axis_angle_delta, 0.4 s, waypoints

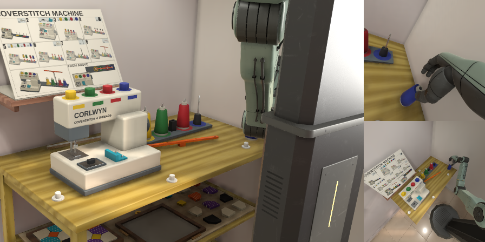R 547 -536 149, 16 -9 -98, 84 -52 19, 60, tips 19 17 149, 31 96 150, 8 96 150, -13 48 79. Base. Camera -598 759 615, 74 -60 -31, -61 -79 6

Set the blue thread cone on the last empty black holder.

position: -0.7 -0.7 -0.1; rotation: -0.59 0.16 -0.79 0.7; gripper: 6.0; thumb: 0.0 0.0 0.0; index: 0.0 0.0 0.0; middle: 0.0 0.0 0.0; ring: 0.0 0.0 -0.1
base: 0.0 0.0 0.0
